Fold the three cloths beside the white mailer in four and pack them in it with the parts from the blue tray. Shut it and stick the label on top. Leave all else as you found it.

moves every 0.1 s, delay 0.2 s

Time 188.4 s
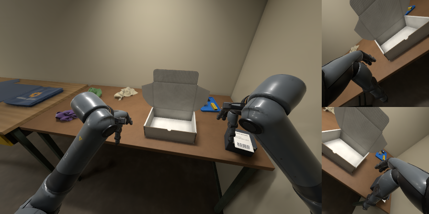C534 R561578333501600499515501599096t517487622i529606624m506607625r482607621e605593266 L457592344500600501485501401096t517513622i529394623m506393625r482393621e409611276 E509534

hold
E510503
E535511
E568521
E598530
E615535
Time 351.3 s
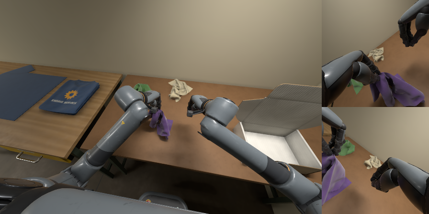C549 R537609343487597518499482598000t516542623i524552625m506551624r487552621e607598252 L496608349520597512464518409000t516462624i524448625m506447625r487452621e424617269 E509549

R509488504501498501500 L508487503
R504494501 L504493502
R501498500
L500499500
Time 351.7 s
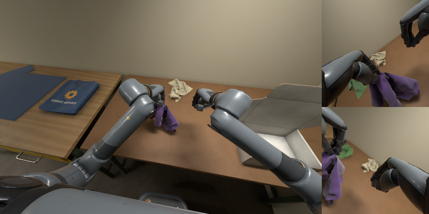C549 R541604345485597520496480598000t516542623i524552625m506551624r487552621e610595252 L499602351520597514466520408000t516462624i524448625m506447625r487452621e427616275 E509549

hold
hold
hold
hold
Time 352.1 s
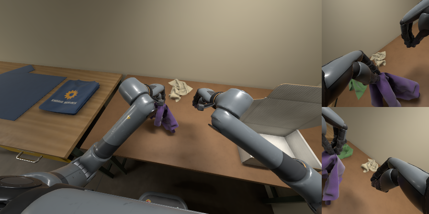C549 R541604345485597520496480598000t516542623i524552625m506551624r487552621e610595252 L499602351521597514466520408000t516462624i524448625m506447625r487452621e427616275 E509549

hold
hold
hold
Rt500502499
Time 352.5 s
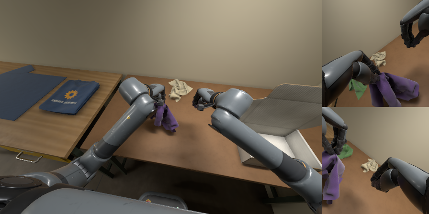C549 R541604345485597520496480598000t516542623i524552625m506551624r487552621e610595252 L499602351521597514466520408000t516462624i524448625m506447625r487452621e427616275 E509549

Ri500499500
hold
hold
Ri500499499
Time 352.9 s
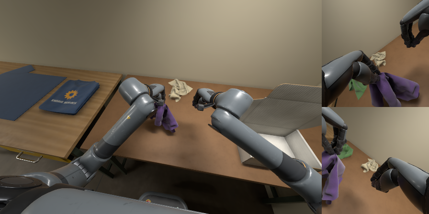C549 R541604345485597520496480598000t515542623i524552625m506551624r487552621e610595252 L499602351521597514466520408000t516462624i524448625m506447625r487452621e427616275 E509549

hold
hold
hold
hold
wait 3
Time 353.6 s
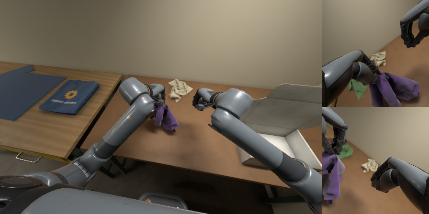C549 R541604345485597520496480598000t515542622i524552625m506551624r487552621e610595252 L499602351521597514466520408000t516462624i524448625m506447625r487452621e427616275 E509549

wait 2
R500505498499500503500t500500499i500501500m500501500r500502500
R500512496498501507500t500488501i501512502m500508501r499512502
R499518493498501512500t500473502i502524502m500528503r498523501
R499523491497502515500t500467501i503531500m500529501r498525500
